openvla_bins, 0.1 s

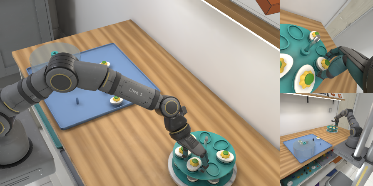R 169 220 1191, 0 77 64, 77 41 -49, 44, tips 12 10 105, 20 67 106, 5 66 106. Base. Camera 1021, 0 -77 -64

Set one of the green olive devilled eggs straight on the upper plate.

128 128 128 128 128 128 113 128 129 128 128 127 128 128 127 128 128 128 128
